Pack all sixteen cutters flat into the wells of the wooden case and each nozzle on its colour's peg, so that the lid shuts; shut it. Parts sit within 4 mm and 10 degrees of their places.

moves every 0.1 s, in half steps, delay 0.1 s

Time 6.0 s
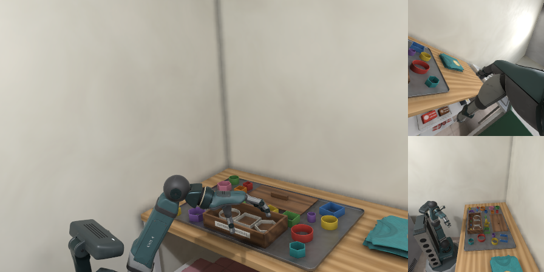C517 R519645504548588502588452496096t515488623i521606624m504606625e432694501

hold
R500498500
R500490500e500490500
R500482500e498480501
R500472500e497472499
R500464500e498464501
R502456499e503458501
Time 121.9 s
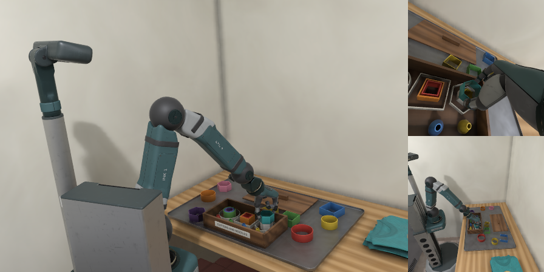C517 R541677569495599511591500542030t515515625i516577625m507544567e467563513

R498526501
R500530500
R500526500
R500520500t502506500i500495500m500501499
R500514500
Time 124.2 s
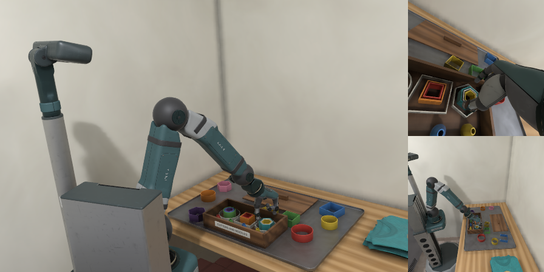C517 R542677573495599512591499542037t515511625i515582626m506544573e469564515

R521478596510500505500
R520508599510502505500
R518534591510502505500
R514546570509502503500
R507544541
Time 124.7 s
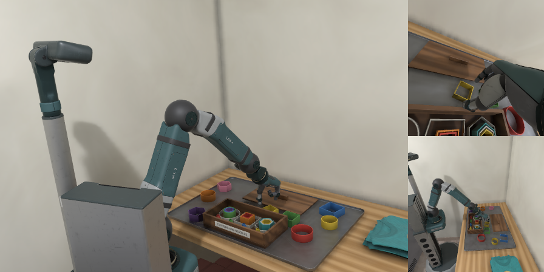C517 R547677597490597520591500542037t515511625i515582626m506544574e476568524

R501532516
R499518506
R499508503
hold
R500502500
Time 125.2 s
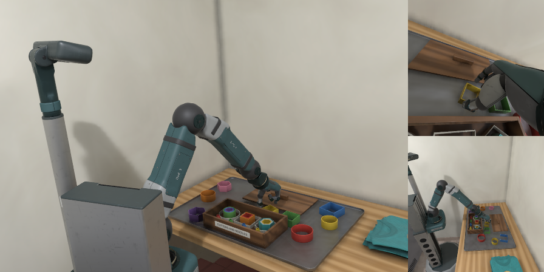C517 R548683600490597522591500541037t515511625i515582626m506544574e481572530

hold
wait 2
R500510500
R500522500
R500524500
R500520500
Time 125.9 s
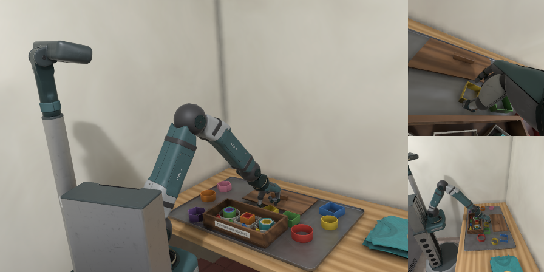C517 R548685600490597522591500541037t515511625i515582626m506544574e482573531

R500512500
hold
hold
hold
Rt500504500i500496500
hold
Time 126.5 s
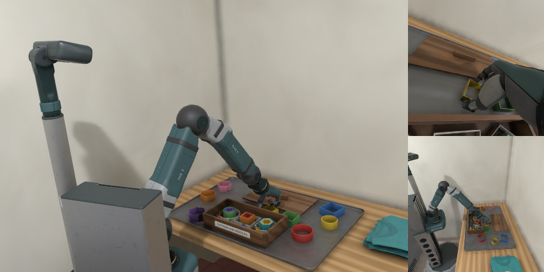C517 R548688600490597522591500541037t515511625i515582626m506544574e483574532

Ri500495500
Rt500504500i500495500
Ri500494500
Rt500501499i500497499
Rt500504499i500495499m500500498
Ri501496499m500500497
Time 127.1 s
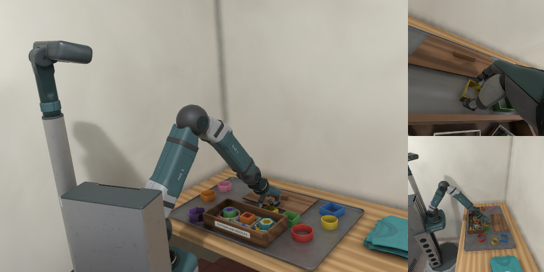C517 R548688600490597522591500541031t515514625i515577625m506544574e483574532

R500500500496494498500t501507500i501495500m500500497
R498500501488482493500m500500497
R498502504482474490500m500500497
R498502504481470489500t500505499i500494499m500500497
R497502502482468487500
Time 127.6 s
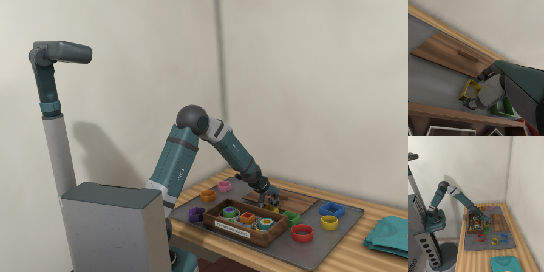C517 R548688600493599512585500553030t516516625i515577626m506544569e483574533

R495502503481468486500t499505499m500500498
R495502503483468485500
R497502502485470484500
R496502500485470484500
R496502500485470484500
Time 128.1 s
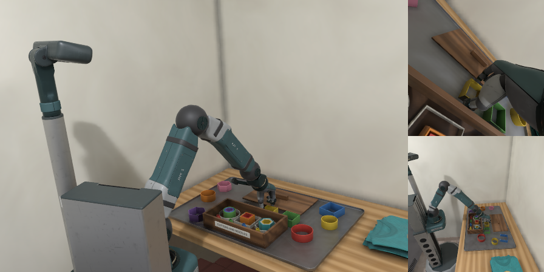C517 R547688600505600496566499575030t516515624i515576625m507544567e483575534

R496490500489476486500
R496472500496488493500
R494448499
R493428497501502502500
R480422487503506505500
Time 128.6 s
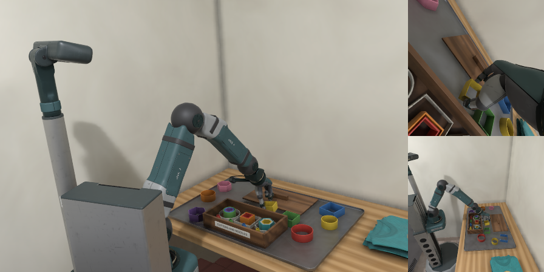C517 R546681600514599491554500584030t515515624i515576625m507544567e480572531

R460430471505512508500
R440450458508518512500
R430476450511522514500
R430502450511522514500
R436524456509518513500
